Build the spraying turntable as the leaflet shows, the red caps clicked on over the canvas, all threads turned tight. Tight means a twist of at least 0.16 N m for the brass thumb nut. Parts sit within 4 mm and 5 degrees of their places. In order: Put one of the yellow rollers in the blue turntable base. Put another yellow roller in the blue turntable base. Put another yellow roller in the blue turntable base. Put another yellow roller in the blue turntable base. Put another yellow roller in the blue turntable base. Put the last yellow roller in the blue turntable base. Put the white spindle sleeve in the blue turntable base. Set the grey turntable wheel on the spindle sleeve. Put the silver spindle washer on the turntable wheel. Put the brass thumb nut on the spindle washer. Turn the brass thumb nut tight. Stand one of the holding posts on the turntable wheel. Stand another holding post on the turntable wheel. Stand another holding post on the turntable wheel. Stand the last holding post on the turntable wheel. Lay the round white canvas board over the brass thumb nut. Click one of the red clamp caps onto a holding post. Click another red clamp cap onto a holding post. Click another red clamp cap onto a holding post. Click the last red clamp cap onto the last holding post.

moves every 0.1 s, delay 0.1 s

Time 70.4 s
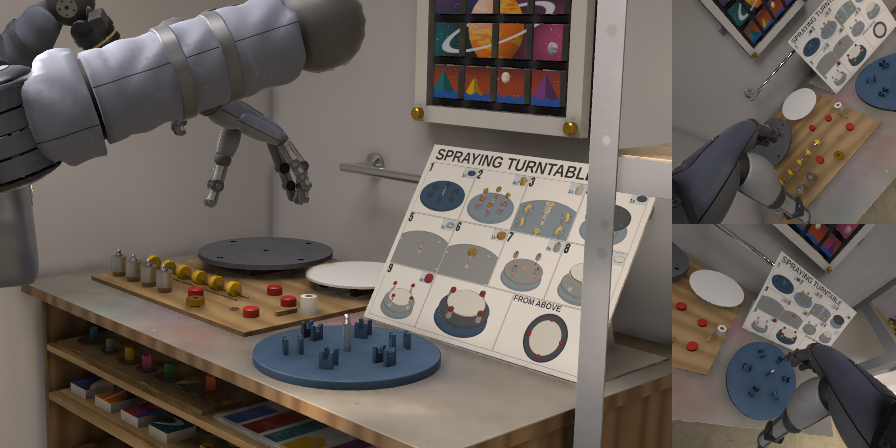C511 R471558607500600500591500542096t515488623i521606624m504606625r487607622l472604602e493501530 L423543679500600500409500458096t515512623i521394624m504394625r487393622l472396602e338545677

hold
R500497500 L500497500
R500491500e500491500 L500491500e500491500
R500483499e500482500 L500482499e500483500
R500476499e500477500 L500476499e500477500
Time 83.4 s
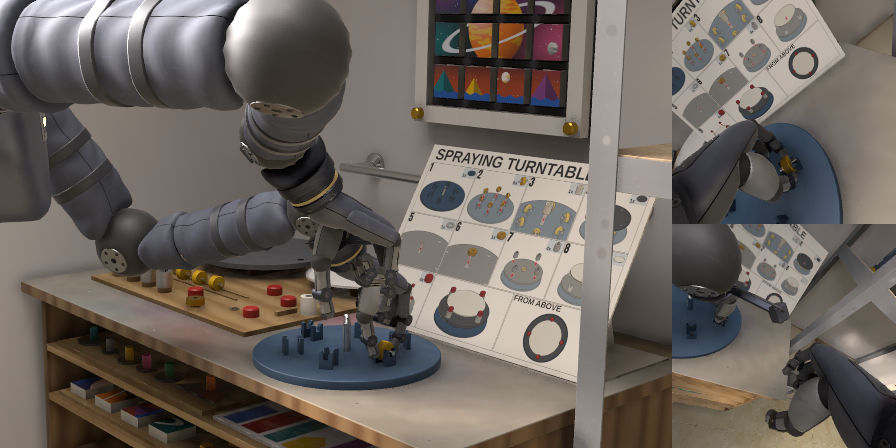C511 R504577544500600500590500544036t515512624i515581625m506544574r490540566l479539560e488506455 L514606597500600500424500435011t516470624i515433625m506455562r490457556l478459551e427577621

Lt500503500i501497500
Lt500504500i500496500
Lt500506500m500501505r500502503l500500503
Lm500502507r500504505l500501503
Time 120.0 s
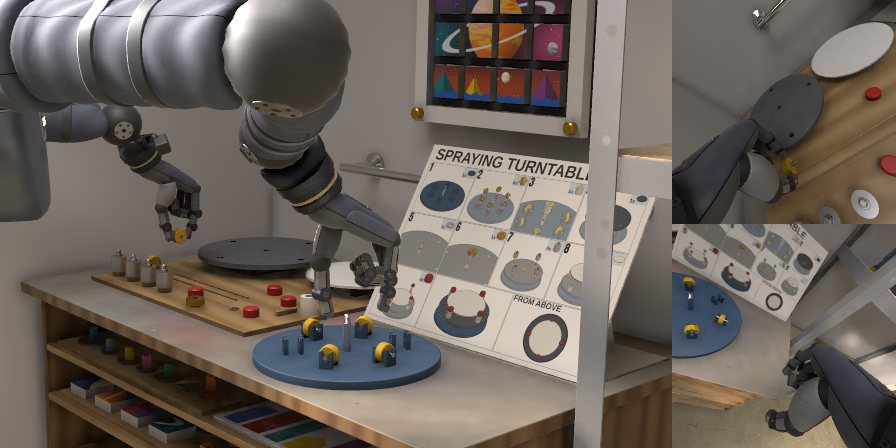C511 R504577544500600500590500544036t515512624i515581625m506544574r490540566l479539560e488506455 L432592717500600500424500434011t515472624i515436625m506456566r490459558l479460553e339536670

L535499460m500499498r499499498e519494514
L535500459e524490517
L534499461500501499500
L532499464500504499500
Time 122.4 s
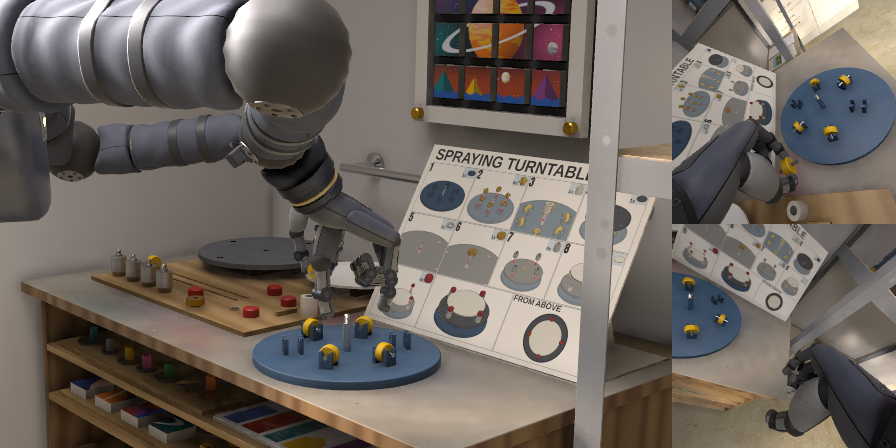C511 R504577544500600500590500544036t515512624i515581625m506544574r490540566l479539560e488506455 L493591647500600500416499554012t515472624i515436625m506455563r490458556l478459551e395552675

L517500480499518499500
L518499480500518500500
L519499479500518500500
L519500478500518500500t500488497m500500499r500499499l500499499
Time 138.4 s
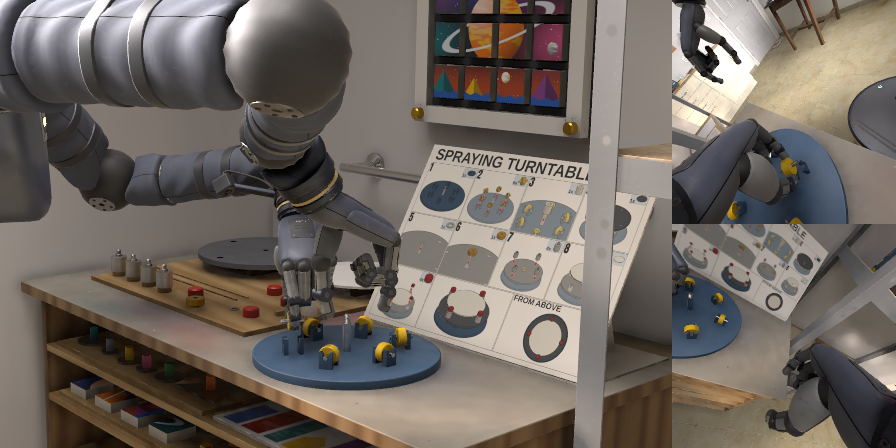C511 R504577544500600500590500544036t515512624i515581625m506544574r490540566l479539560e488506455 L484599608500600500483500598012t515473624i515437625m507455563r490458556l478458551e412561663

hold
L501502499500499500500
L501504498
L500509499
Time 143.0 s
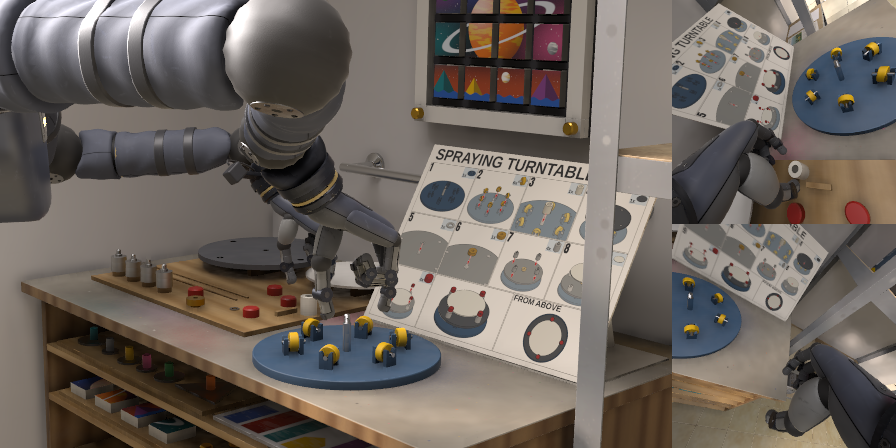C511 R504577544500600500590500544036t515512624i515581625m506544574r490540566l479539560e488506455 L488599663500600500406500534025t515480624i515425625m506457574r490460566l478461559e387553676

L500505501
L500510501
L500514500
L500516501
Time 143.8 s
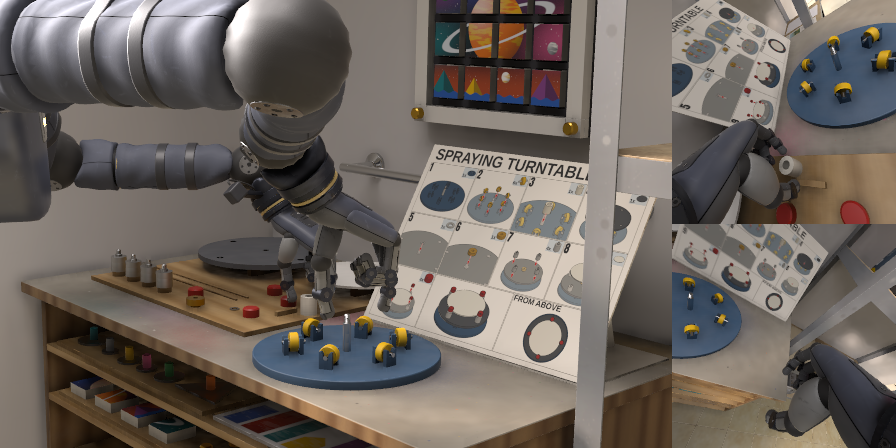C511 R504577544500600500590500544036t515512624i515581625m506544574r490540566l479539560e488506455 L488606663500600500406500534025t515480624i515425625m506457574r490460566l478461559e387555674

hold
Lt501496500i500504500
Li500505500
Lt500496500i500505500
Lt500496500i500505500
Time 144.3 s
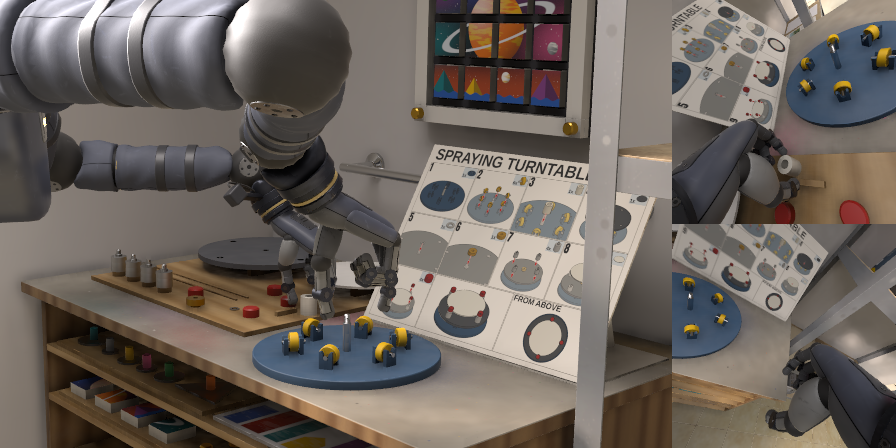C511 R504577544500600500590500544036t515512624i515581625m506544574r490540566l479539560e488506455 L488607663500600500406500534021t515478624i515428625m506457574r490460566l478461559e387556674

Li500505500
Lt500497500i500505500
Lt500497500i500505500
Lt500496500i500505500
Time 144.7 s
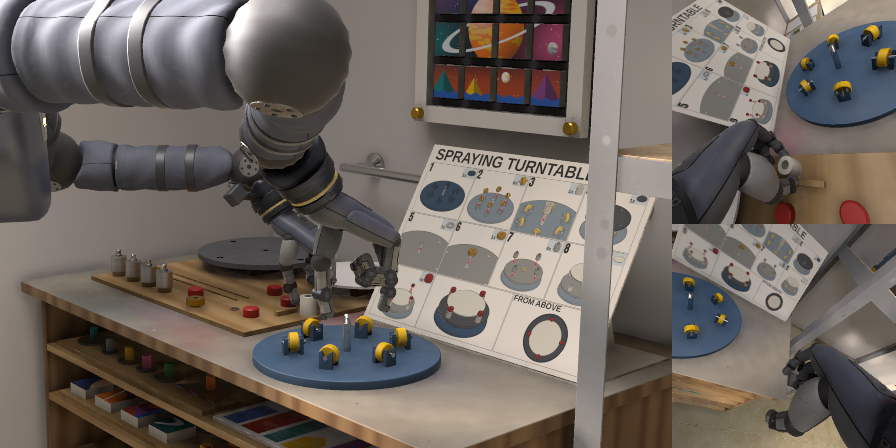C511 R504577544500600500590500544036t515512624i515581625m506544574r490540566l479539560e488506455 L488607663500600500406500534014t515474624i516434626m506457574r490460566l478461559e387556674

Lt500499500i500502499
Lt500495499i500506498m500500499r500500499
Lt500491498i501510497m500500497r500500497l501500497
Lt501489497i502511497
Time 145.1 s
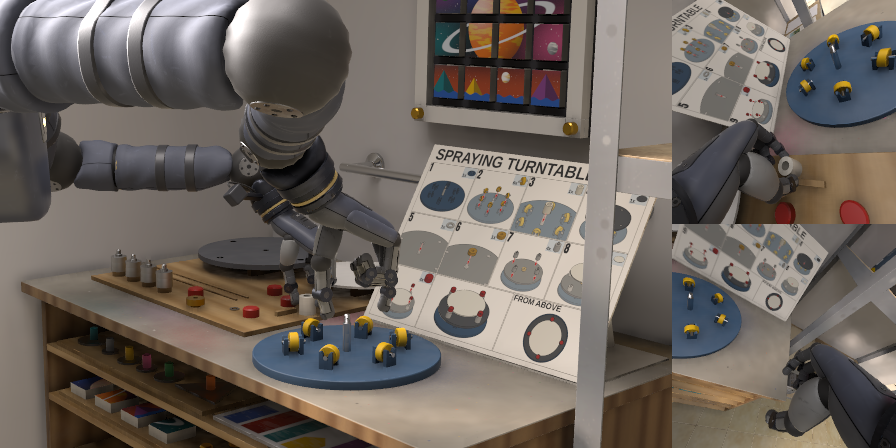C511 R504577544500600500590500544036t515512624i515581625m506544574r490540566l479539560e488506455 L488607663500600500406500534012t515473625i515436625m506456574r490460566l478461559e387556674

L500499500t501488497i502511497m500500497r500500497
L500492500m500500497r500500497l501499498
L500483499500499499500m500500497l501499498
L501472495500494499500m500500497r500500497l500500498
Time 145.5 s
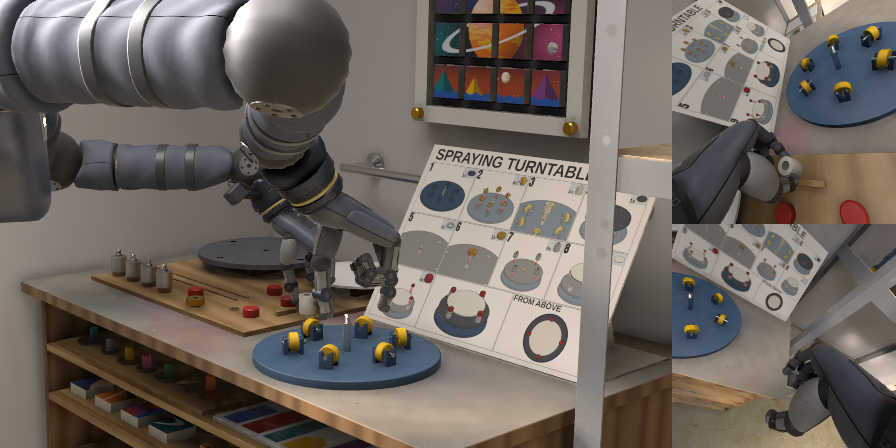C511 R504577544500600500590500544036t515512624i515581625m506544574r490540566l479539560e488506455 L488606663500600500406500534011t516472624i516437625m506456570r490460562l479460556e387555674

L502465489500489500500m500500497l500500498
L506469477500485501500m500500497r500499497l500500498
L510479466500484501500
L511489460500483500500t500489497m500500497l500499498
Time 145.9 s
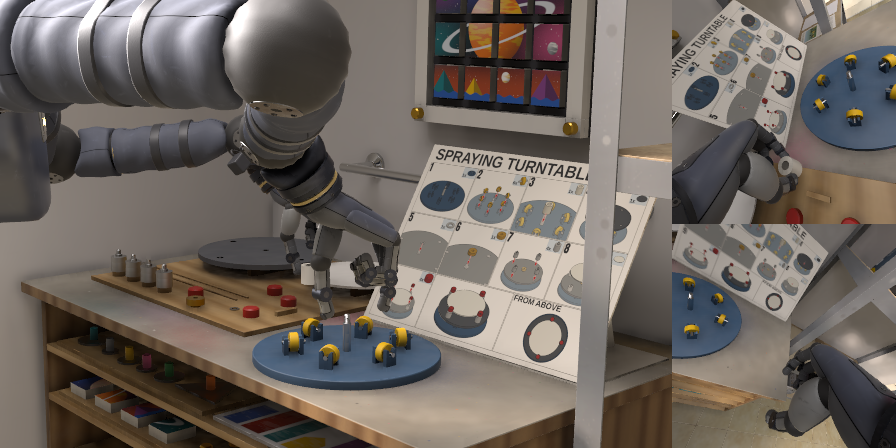C511 R504577544500600500590500544036t515512624i515581625m506544574r490540566l479539560e488506455 L489594660500600500403500523010t516472624i516437625m506456567r490460559l479460553e388553675

L511496459500482500500
L511499458500483500500m500499498r500499499
L512499458500483500500
L512500457500483500500
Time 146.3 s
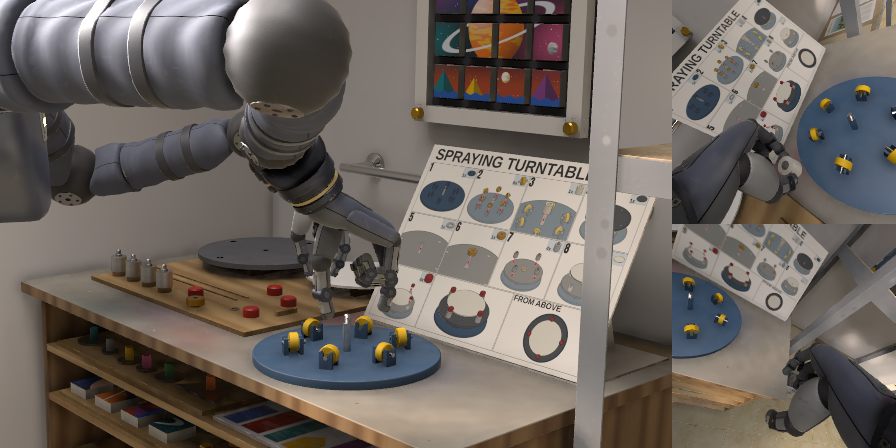C511 R504577544500600500590500544036t515512624i515581625m506544574r490540566l479539560e488506455 L494590642500600500400500497010t515472624i516437625m506456564r490459557l478459551e398562668

L512500455500483500500r499499499
L512500456500486500500
L511502459500490500500
L508504471
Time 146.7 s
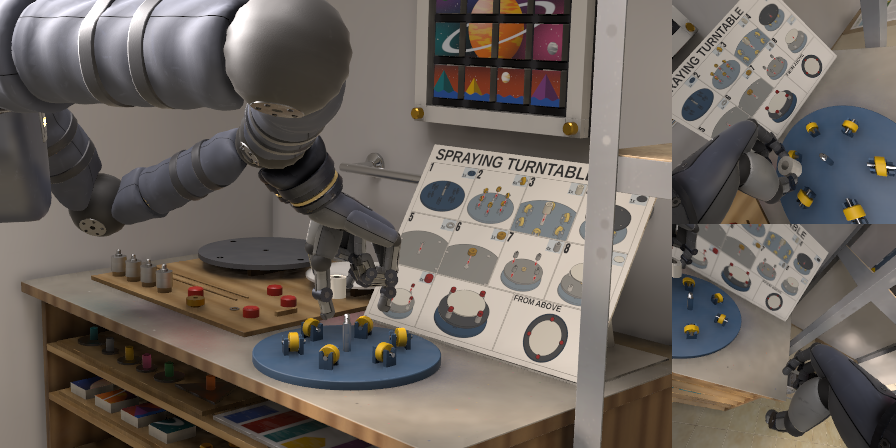C511 R504577544500600500590500544036t515512624i515581625m506544574r490540566l479539560e488506455 L500590621500600500405500470011t515472624i516437625m506455563r490458556l478459551e411570653

L505506483
L502504493
hold
hold
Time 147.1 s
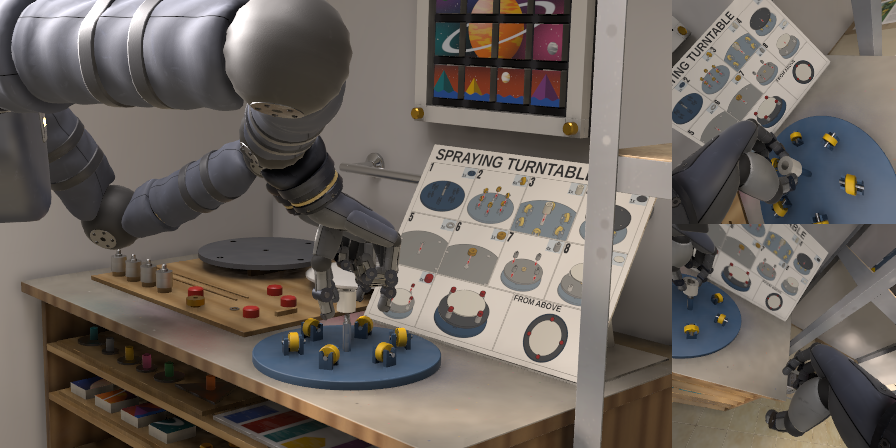C511 R504577544500600500590500544036t515512624i515581625m506544574r490540566l479539560e488506455 L502592612500600500406500466011t515472624i516437625m506455563r490458556l478459551e416573646

hold
L500501500
L501502501
L501507501
L500513500
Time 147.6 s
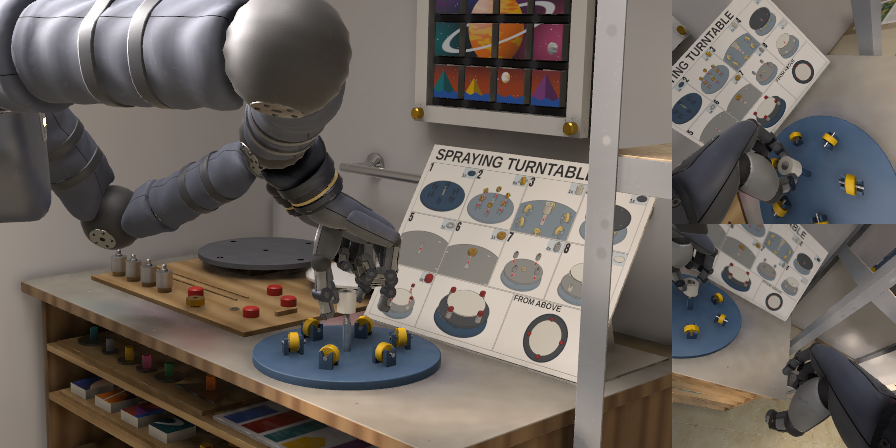C511 R504577544500600500590500544036t515512624i515581625m506544574r490540566l479539560e488506455 L502592612500600500406500466011t515472624i516437625m506455563r490458556l478459551e416573646

L500517500
L500518500
L500518500
L500517500
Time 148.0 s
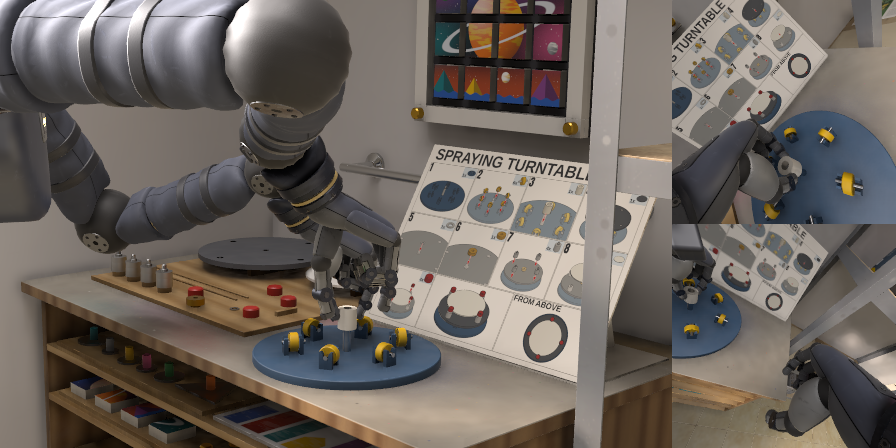C511 R504577544500600500590500544036t515512624i515581625m506544574r490540566l479539560e488506455 L503598612500600500406500466011t515472624i516437625m506455563r490458556l478459551e414574645

L500514500
L499512500
L499507500
hold
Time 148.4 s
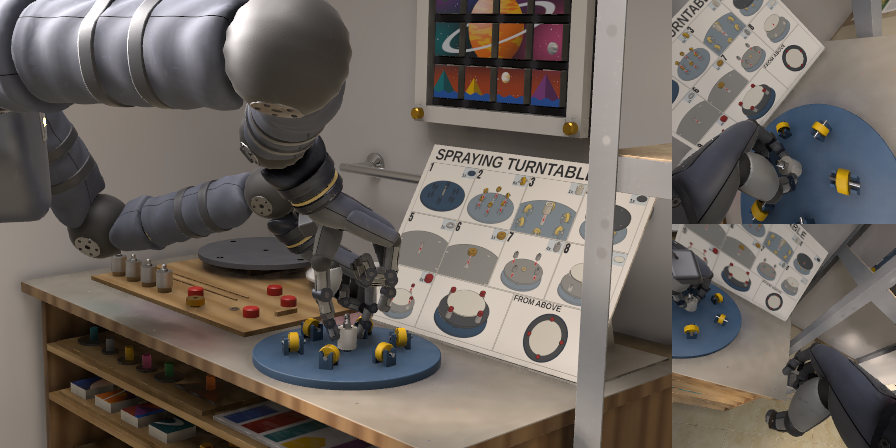C511 R504577544500600500590500544036t515512624i515581625m506544574r490540566l479539560e488506455 L503605612500600500406500466011t515472624i516437625m506455563r490458556l478459551e412576644

L500500500
hold
Rt500497500i500504500 Lt501492498i501508498r500499500
Rt500488500i500512500 Lt500497499i500503499
Lt500501500i500499500r500501500
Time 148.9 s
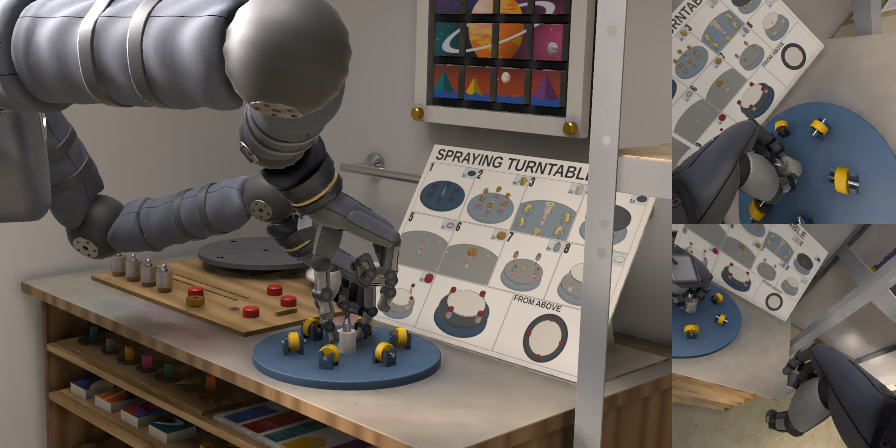C511 R504577544500600500590500544036t515512624i515582625m506544574r490540566l479539560e488506455 L502606612500600500406500466011t515472624i516437625m506455563r490458556l478459551e411576644

Ri500507500 Lt500502500i500498500r500501500
Lt500503500i500497500
Lt500504500i500496500
Lt500506500i500492500m500501505r500500503l500500503
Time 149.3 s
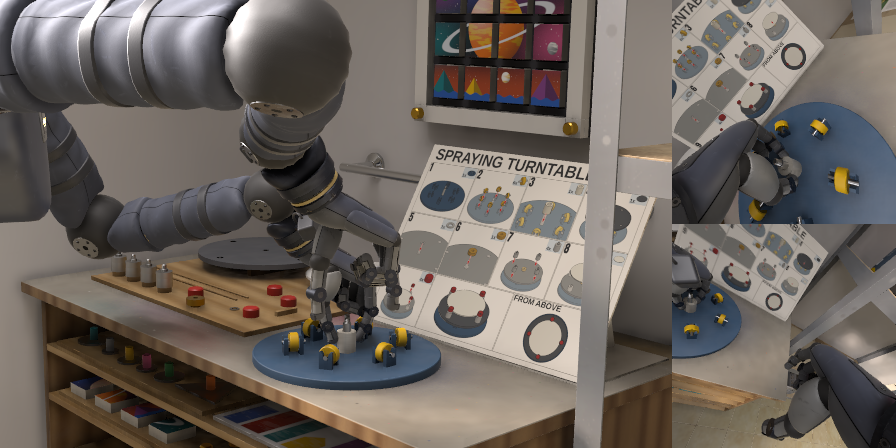C511 R504577544500600500590500544053t515500624i515593625m506544574r490540566l479539560e488506455 L502606612500600500406500466014t515474624i516435625m506455563r490458556l478459551e411576644

Li500493500m500502507r500501504l500501503
Lm500502507r500501507l500502506
Lt500502500m500500506
R500500501 L500498500t500504500i499496500m500499504r500500504l500500503
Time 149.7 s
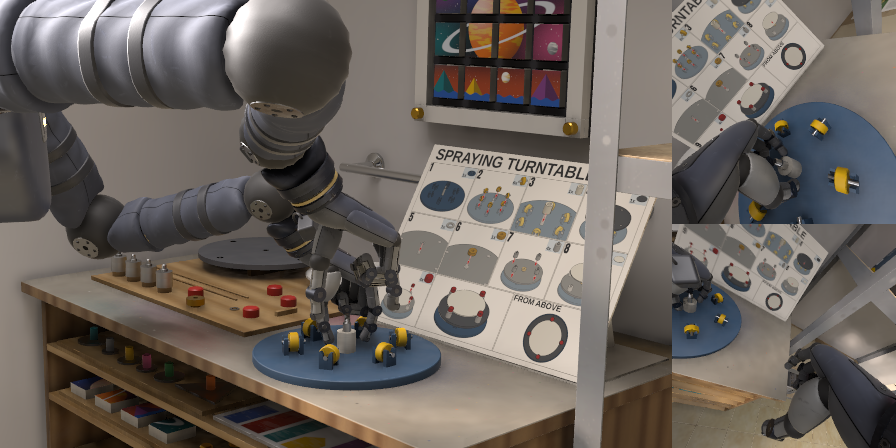C511 R504577544500600500590500544054t515500624i515593625m506544574r490540566l479539560e488506455 L502606612500600500406500466023t515480624i516427625m506457570r490459561l478460555e411576644

R502503507 L500492500t500508500i499492500m500500503r500500502l501500502
R505507514500501500500 L500484501m500499502r500500502
R507510520502505501500e514505522 L498473503m500500501
R507511522505510501500e513507524 L494465507498501499500l500500501
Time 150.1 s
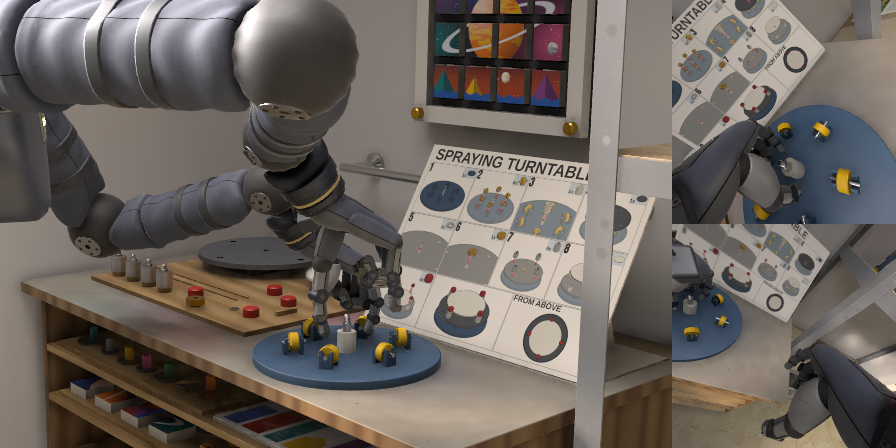C511 R505579547500600500590500543054t515500624i515593625m506544574r490540566l479539560e490507458 L502602612500600500406500466033t515486624i515420625m506457574r490459565l479461559e412575645

R506510520507514501500e510512521 L485466518495504498500e489490523
R505509518508516502500 L475474528493506498500e472488532
R506508518509516502500 L471485532493506498500e461488533
R505509517508515502500 L471495531494505499500e458489529
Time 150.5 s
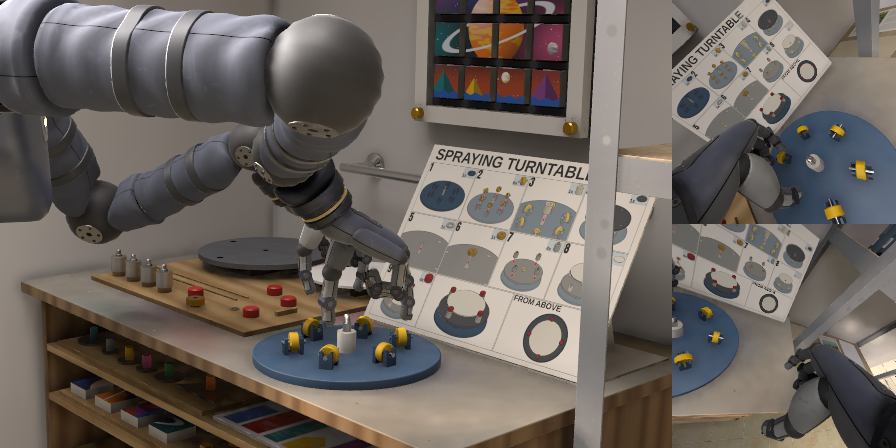C511 R508583556498599510597499525054t515500624i515593625m506544574r490540566l479539560e495512468 L496589619502600494404500471035t515488624i514419625m506457574r490459566l478461560e407571654

R505508516506512501500 L478499524496503499500e466489521
R505507514504509501500 L487500515
R503505507502505501500 L494500507499500500500
R501501502501501500500 L498500502
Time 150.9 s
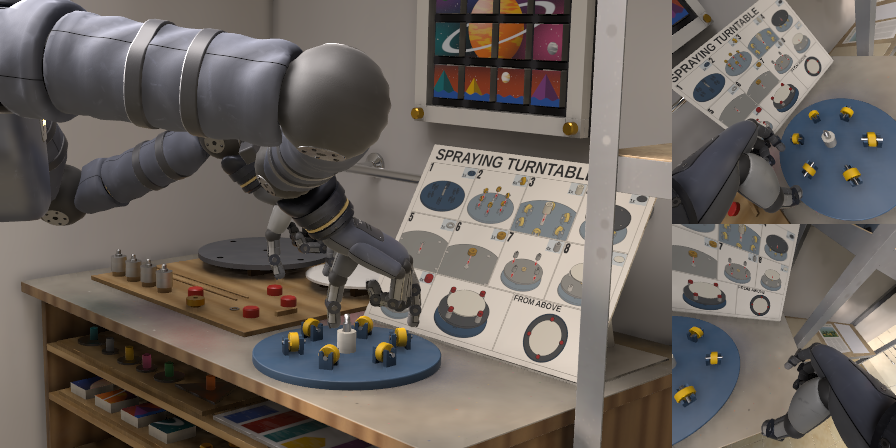C511 R510587564499598520600500506054t515500624i515593625m506544574r490540566l479539560e497517475 L487587629504599487403501476035t515488624i514419625m506457574r490459566l478461560e393567663

hold
L500500500
R500500500
B500500505
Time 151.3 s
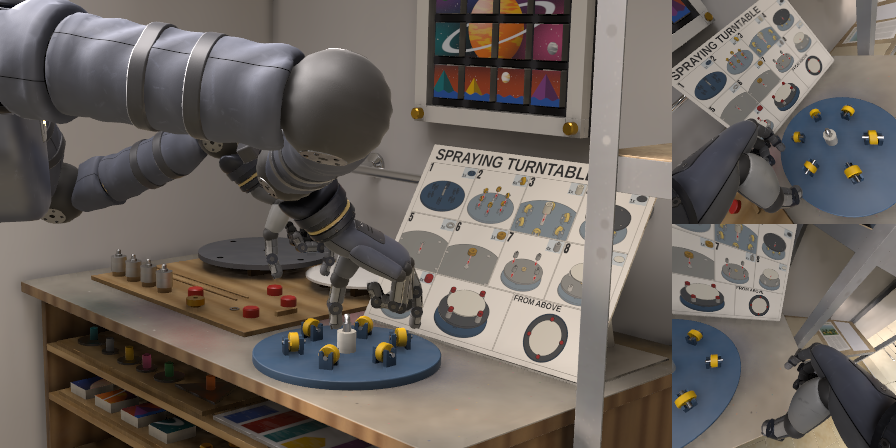C511 R510587564499598521600500505054t515500624i515593625m506544574r490540566l479539560e497518476 L486587630504599487403500476035t515488624i514419625m506457574r490459566l478461560e392566664

B500500513
B500500523
L499500501 B500500533
B500500541
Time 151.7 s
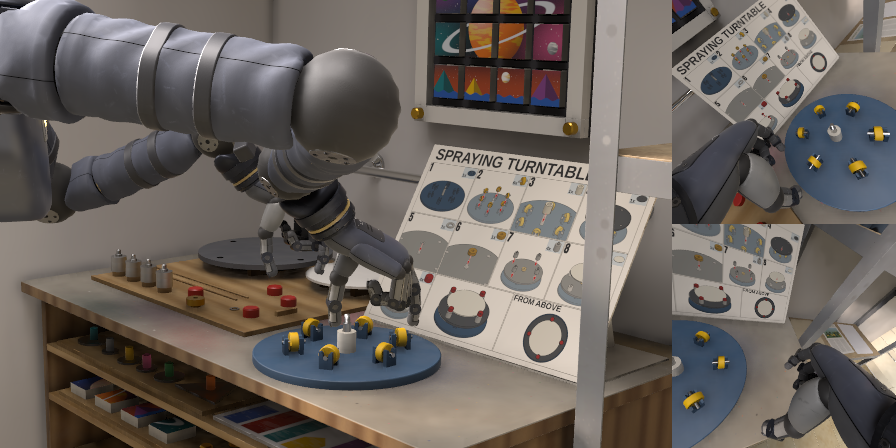C511 R510587568498598521600500509054t515500624i515593625m506544574r490540566l479539560e499518480 L483587633504599487404500472035t515488624i514419625m506457574r490459566l478461560e388566664

R499500502 B500500549
B500500556
B500500562
L499500501 B500500567
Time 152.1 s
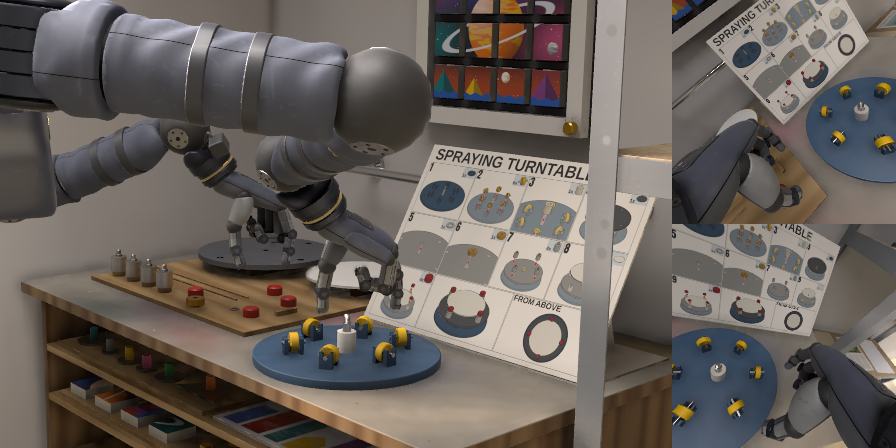C511 R505587587495598520597500523054t515500624i515593625m506544574r490540566l479539560e508518498 L469587647506599488409500458035t515488624i514419625m506457574r490459566l478461560e370566663

B500500572
B500500576
B500500578
B499500580
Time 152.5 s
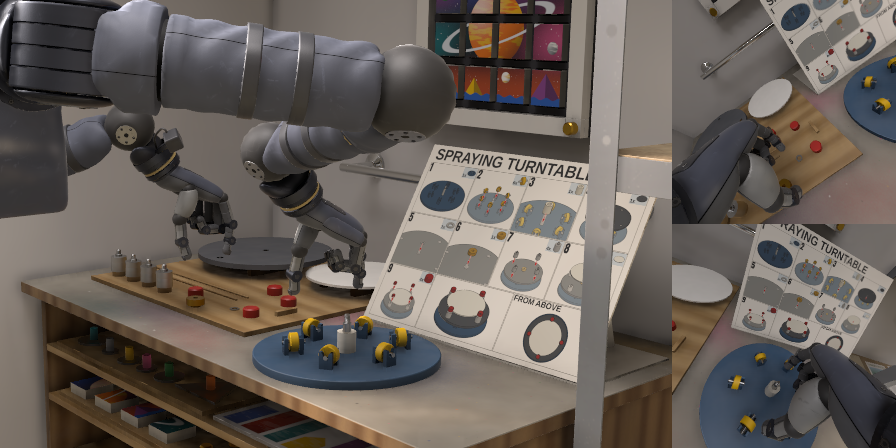C511 R494587612491598518590500544054t515500624i515593625m506544574r490540566l479539560e516518526 L445587664509599489420500440035t515488624i514419625m506457574r490459566l478461560e345566658

B499500580
B500500580
B500500578
R500500501 L500500500 B500500575
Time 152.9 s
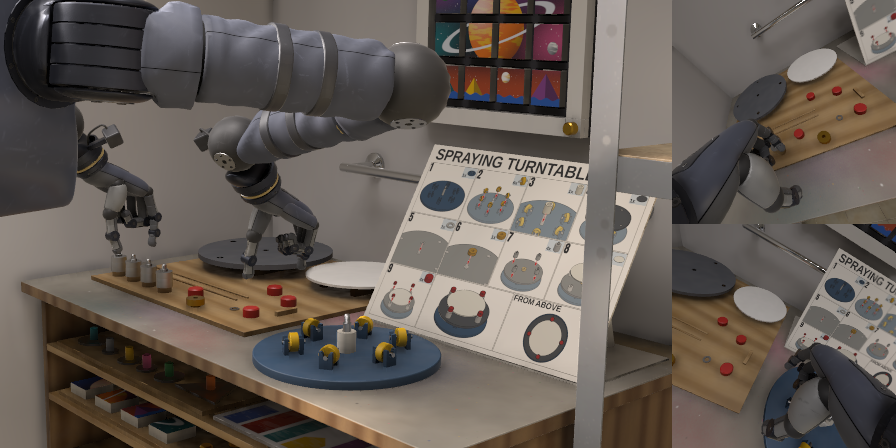C511 R474587637487598516576500564054t515500624i515593625m506544574r490540566l479539560e517518558 L415587675511599492437500422035t515488624i514419625m506457574r490459566l478461560e319566645

B500500570
B500500565
B500500559
R501500499 B500500552
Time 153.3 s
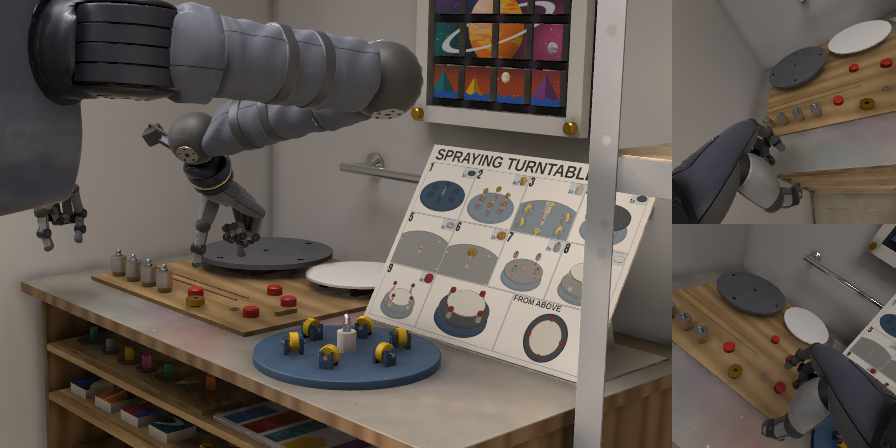C511 R452587655484598512561500580054t515500624i515593625m506544574r490540566l479539560e511518587 L387587679513599494456500410035t515488624i514419625m506457574r490459566l478461560e300566628

L501500500 B499500544
R501500499 B499500536
L501499499 B500500528
B500500519
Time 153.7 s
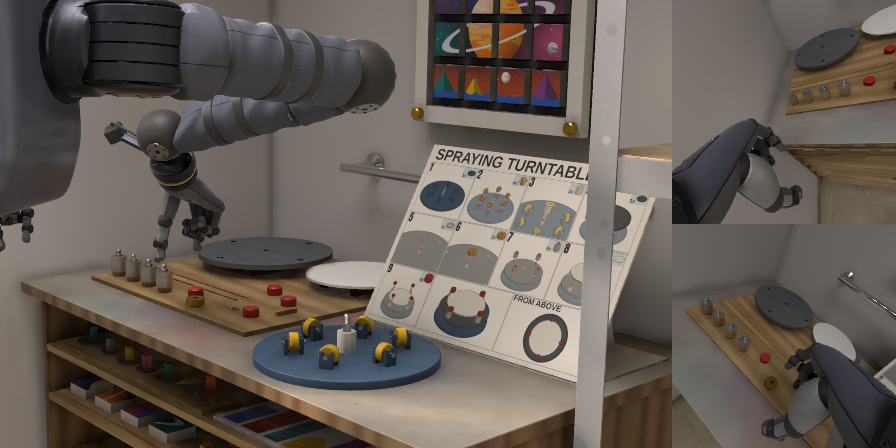C511 R438587662482598510550500587054t515500624i515593625m506544574r490540566l479539560e505518604 L370588678513599496468500405035t515488624i514419625m506457574r490459566l478461560e289566615

R501500500 B500500509
L502500500 B504500497
B513500480
B524499462
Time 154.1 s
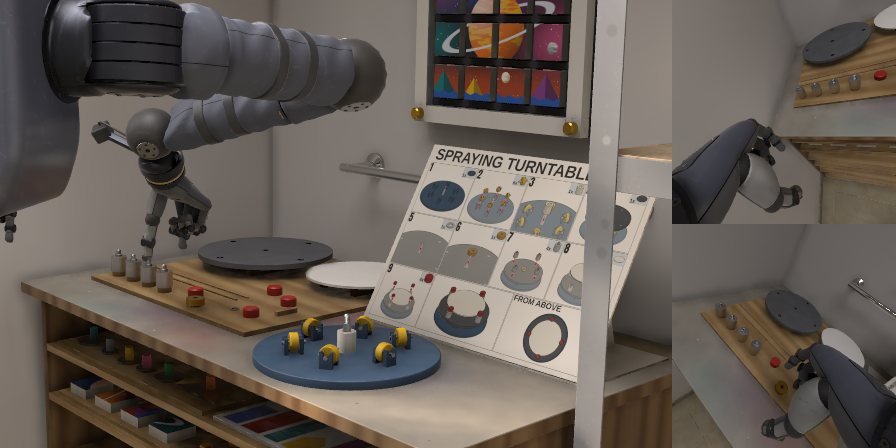C511 R433587665482598509546500589054t515500624i515593625m506544574r490540566l479539560e503518609 L364587677514599497472501404035t515488624i514419625m506457574r490459566l478461560e287566613

R503502503 L503502503 B534499446
B540498438
R503501501 B542498436
L501499500500501500500 B539498441
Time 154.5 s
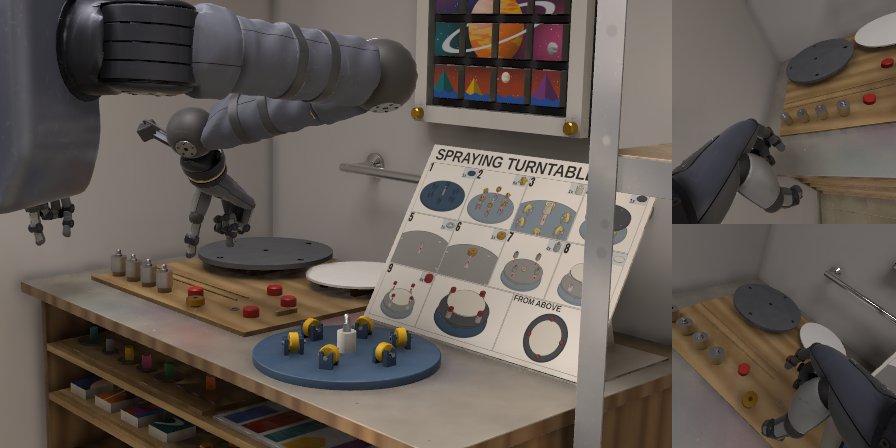C511 R454587670483598512558500581054t515500624i515593625m506544574r490540566l479539560e514518604 L387587692513599495459500409035t515488624i514419625m506457574r490459566l478461560e302567639

R499499498 B531499452
L498499499500500500500 B520499468
B508500486
R496498498 L496498498
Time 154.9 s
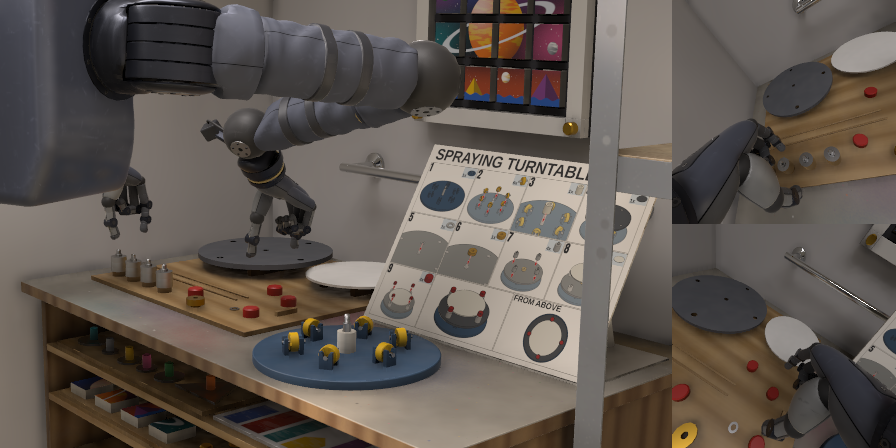C511 R475588672485598514569501572054t515500624i515593625m506544574r490540566l479539560e525518597 L413588704511599492445500416035t515488624i514419625m506457574r490459566l478461560e320567664

hold
R499499500 L498500499
hold
hold
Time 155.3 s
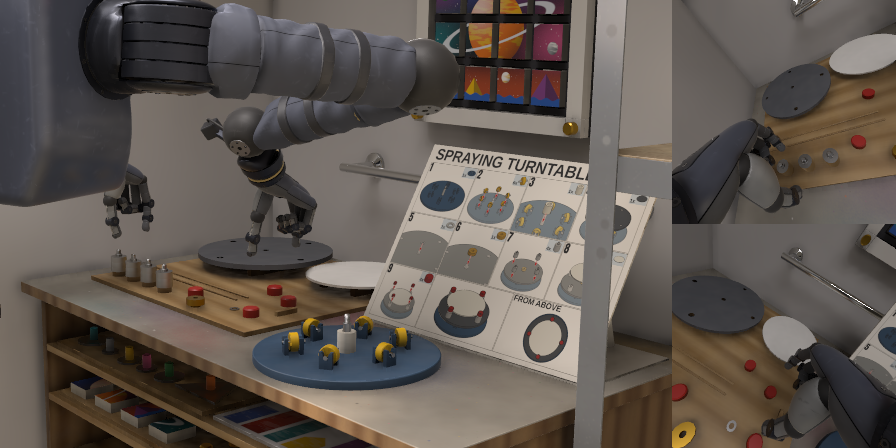C511 R475587671485598514570500572054t515500624i515593625m506544574r490540566l479539560e525518597 L412587703512599492445500417035t515488624i514419625m506457574r490459566l478461560e320566664

hold
hold
hold
hold
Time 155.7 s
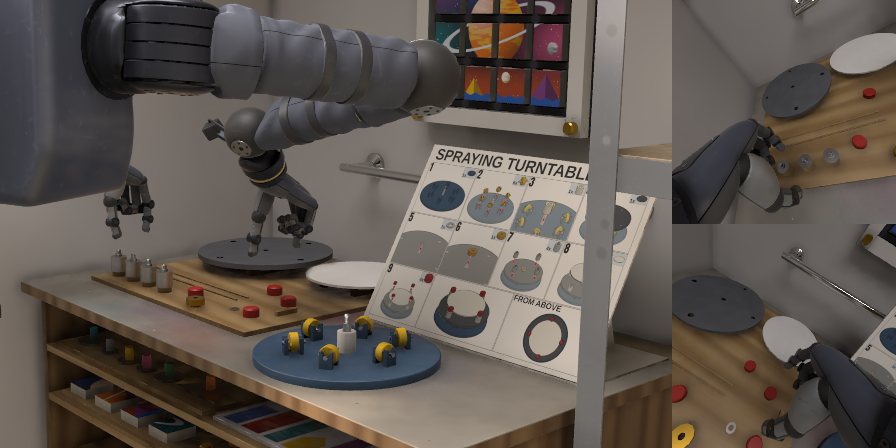C511 R475587671485598514570500572054t515500624i515593625m506544574r490540566l479539560e525518598 L412587703512599492445500417035t515488624i514419625m506457574r490459566l478461560e320566664

R503501507 L503501507
R505501516 L507501516
R508502528 L511502527
R511504537 L515503537
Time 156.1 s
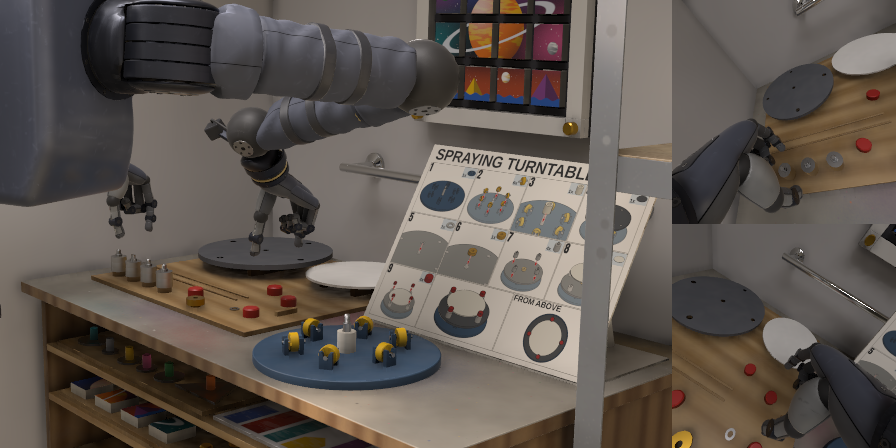C511 R476587675485598514570500572054t515500624i515593625m506544574r490540566l479539560e525518599 L414588707512599492445500417035t515488624i514419625m506457574r490459566l478461560e322566665

R513505543 L518504543
R515505546 L520504546
R515504547 L520503546
R514504547 L519503546
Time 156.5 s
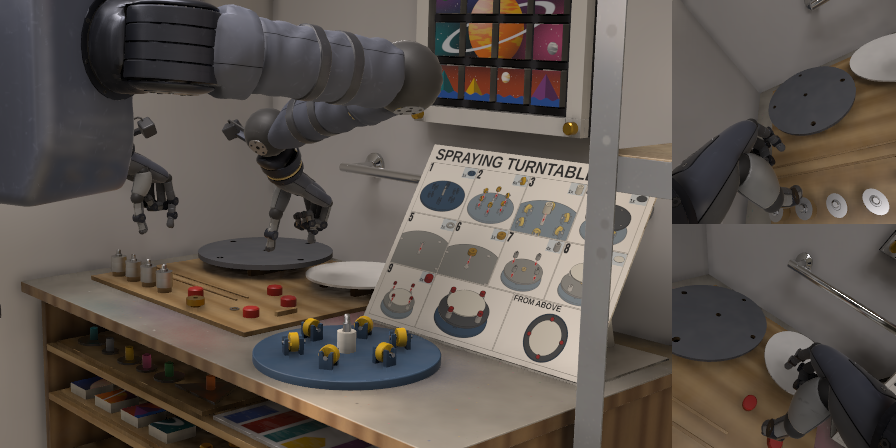C511 R481589690485598514570501572054t515500624i515593625m506544574r490540566l479539560e520518607 L420589722511599492445500417035t515488624i514419625m506457574r490459566l478461560e334565673

R514505547 L519503546
R514506546 L520504546
R513511542 L520504547
R511516536 L519505546501499500500
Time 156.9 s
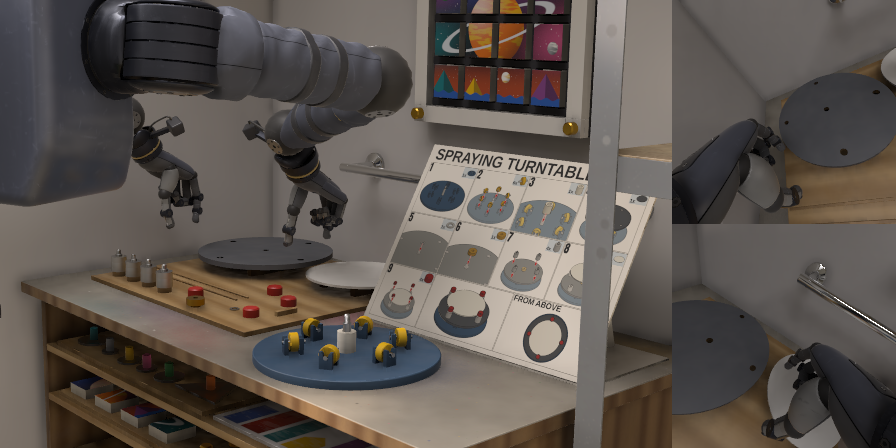C511 R487592711485598514569501572054t515500624i515593625m506544574r490540566l479539560e510521618 L429591743511599492445499417035t515488624i514419625m506457574r490459566l478461560e349560680

R507518521 L518510542
R503516508 L515515535
R501510501 L509517521
L503516508
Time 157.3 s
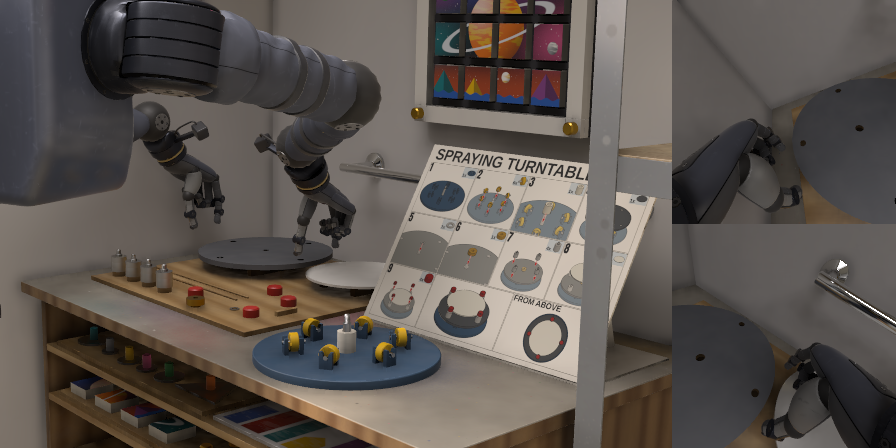C511 R491599724485598514570501572054t515500624i515593625m506544574r490540566l479539560e501526625 L438595764511599491445499416035t515488624i514419625m506457574r490459566l478461560e367550686

L500510501
L499503500
R500500499
hold
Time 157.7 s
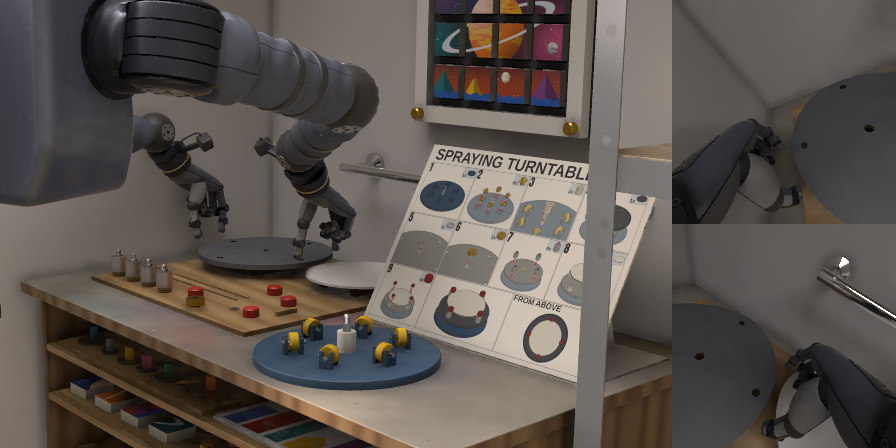C511 R491600724485598514570500572054t515500624i515593625m506544574r490540566l479539560e501527625 L439600766512599492445500416035t515488624i514419625m506457574r490459566l478461560e371549686

R500501499 L500501500
R500508499 L498508499
R499516499500499500500 L497516499
R497520502 L500520498
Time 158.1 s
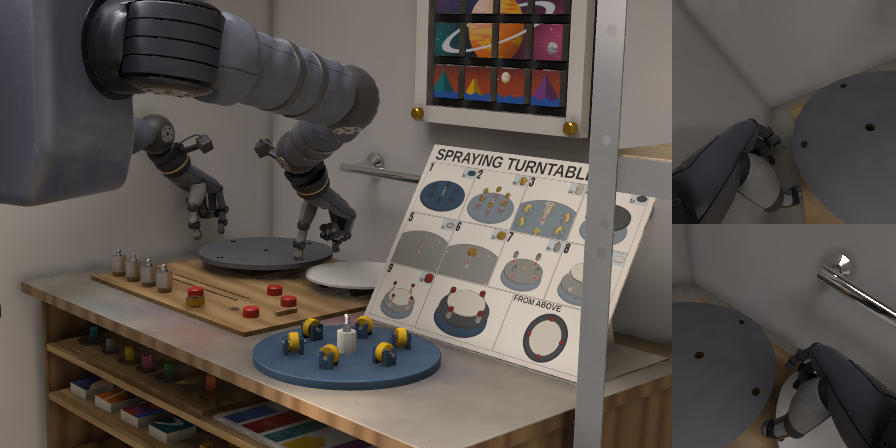C511 R491600724485598514570500572054t515500624i515593625m506544574r490540566l479539560e501527625 L438600766512599493445500416035t515488624i514419625m506457574r490459566l478461560e370549686

R495518505 L504518496
R494511505 L506511495
R494503505 L507503495
R494500505 L507499495
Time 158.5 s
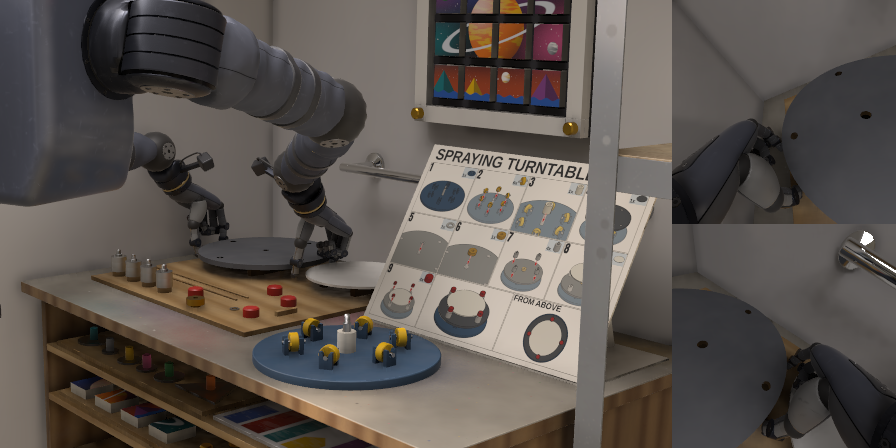C511 R490608725485598514569500572054t515500624i515593625m506544574r490540566l479539560e496532627 L439608764511599492445500416035t515488624i514419625m506457574r490459566l478461560e372551684

R494500505 L507499495i501500500
R494499505t502501500 L507499496
Lt502501501
R495494502t505501501i503498501 L505494497t503501501i503501501
